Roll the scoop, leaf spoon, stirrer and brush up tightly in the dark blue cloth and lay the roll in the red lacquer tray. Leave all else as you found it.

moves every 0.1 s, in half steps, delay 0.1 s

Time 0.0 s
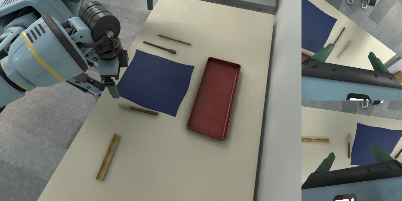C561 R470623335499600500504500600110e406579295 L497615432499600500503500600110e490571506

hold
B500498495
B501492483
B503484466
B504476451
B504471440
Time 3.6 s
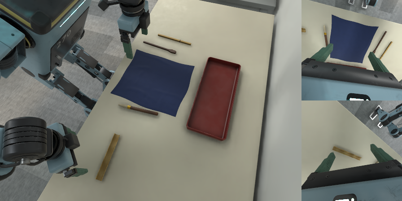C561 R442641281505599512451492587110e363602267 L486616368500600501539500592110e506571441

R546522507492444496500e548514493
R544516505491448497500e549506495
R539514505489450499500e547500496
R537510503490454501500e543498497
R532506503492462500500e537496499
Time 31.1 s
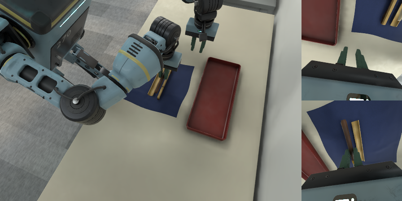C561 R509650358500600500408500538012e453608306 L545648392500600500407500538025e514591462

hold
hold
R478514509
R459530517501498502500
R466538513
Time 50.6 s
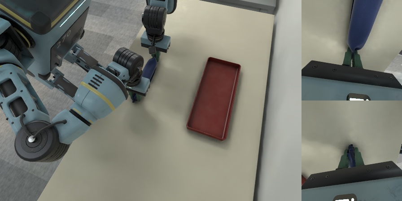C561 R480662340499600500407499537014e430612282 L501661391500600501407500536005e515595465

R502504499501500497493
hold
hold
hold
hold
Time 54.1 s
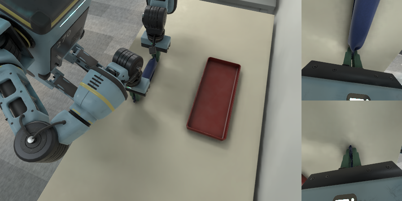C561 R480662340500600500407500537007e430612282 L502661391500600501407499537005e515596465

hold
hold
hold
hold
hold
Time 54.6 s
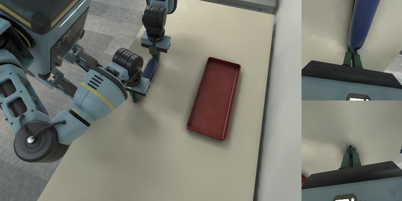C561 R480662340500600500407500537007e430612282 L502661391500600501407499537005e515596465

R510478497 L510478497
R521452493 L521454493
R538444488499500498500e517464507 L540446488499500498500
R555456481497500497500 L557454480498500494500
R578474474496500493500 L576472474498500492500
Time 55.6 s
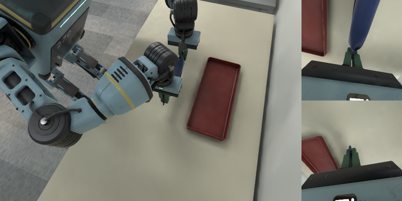C561 R511650329509600497408509537005e441604289 L532649381509600497407509536005e514590459

R601496469494500487500e540486546 L599496467495500489500
R594494471495500489500e538484549 L591496470496500489500
R557498482498500492500 L557496480
R521498493 L520498492498500494500
hold
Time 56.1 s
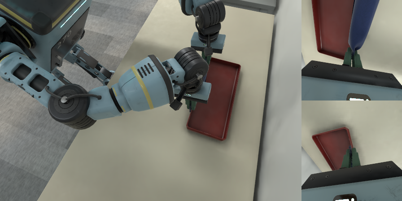C561 R532649322516599494408517536005e450601301 L553648374516599494408517536005e513592447

hold
R500500500499500498500
hold
hold
R528508489498500492500 L526506488498500492500
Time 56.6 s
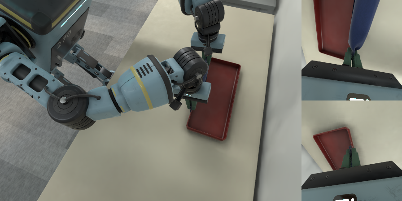C561 R532649322517598493409518536005e450601300 L553648374517598494409518536005e513591447

R554514479494500487500 L550514478494500487500
R556522476495498489500 L554522477495500489500
R547524481 L547526481
R541526485 L541526483
R538528486 L536528487
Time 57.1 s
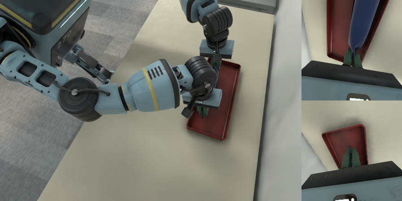C561 R543653318524597491410525535005e454603307 L563652370523597491410525535005e511595440

R527526492 L526524490
R515520495499500498517 L515520493499500498517
R508510498 L506510498
R501504497
hold
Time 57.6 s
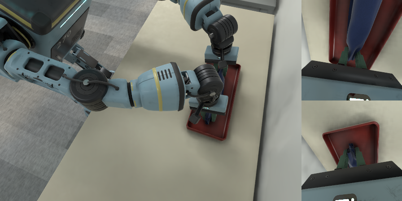C561 R549659315524597490410526535022e458605315 L569658367524597490410526535022e508599433

hold
hold
R494476502 L494476502
R487450504501500502510 L487452506500500500510
R473436506 L477436513501500502500
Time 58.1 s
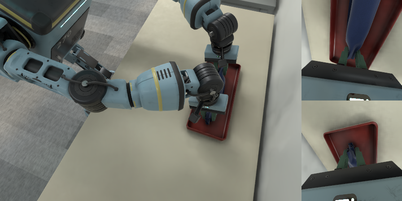C561 R548655316524597490410526535022e458604314 L568655368524597490410526535022e509598434

R458436507501500504526 L467436523502500506523
R444436503502500508500e471466448 L456436535502500508500
R432436502505500511524 L449436543505500509524
R425436502504500511500 L443434547505500511500
R430438503504500511500 L446438542504500511500
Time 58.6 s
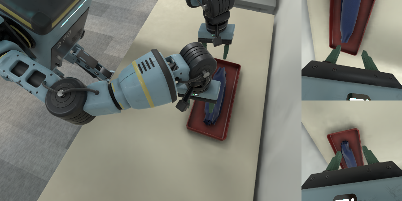C561 R534638317519598493409520536070e451597302 L557638376519598493409520536070e512588446

R456462501 L467462527502500508500
R484488501 L489488512
hold
hold
L500500500501500502500
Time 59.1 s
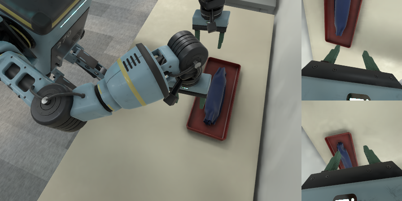C561 R527632317515599494408516536070e447593296 L552631381515599494408516536070e513583454

hold
hold
L499502498
hold
hold
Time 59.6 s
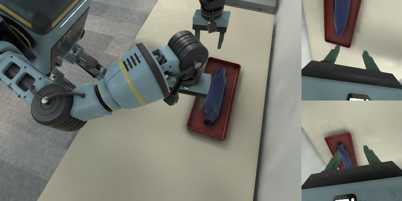C561 R527632317515599494408516536070e447593296 L552631381514599494408515536070e513584453

hold
hold
hold
hold
hold
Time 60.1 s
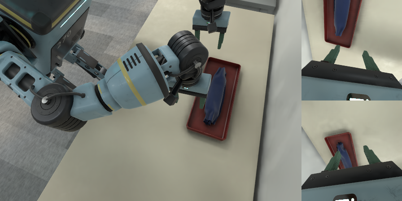C561 R527632317515599494408516536070e447593296 L552631381514599494408515536070e513584453

hold
hold
hold
hold
hold
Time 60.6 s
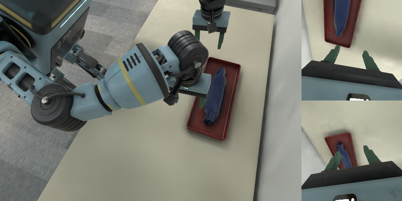C561 R527632317515599494408516536070e447593296 L552631381514599494408515536070e513584453

done
